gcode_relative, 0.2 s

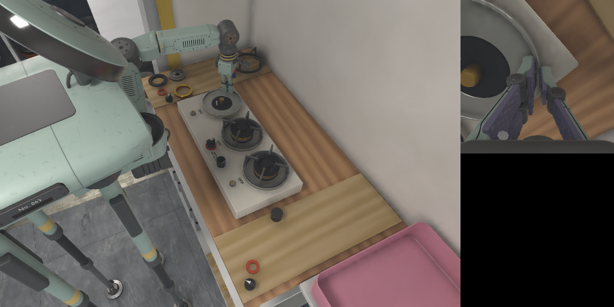R 676 252 892, 0 0 -100, 81 59 0, 6. Base. Camera 112 -599 1763, 34 51 -79, 83 -56 -1

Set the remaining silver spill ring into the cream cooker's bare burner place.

G91 G1 X0.1 Y0.0 Z-4.6 A0.0 B0.0 C0.0 S0.0
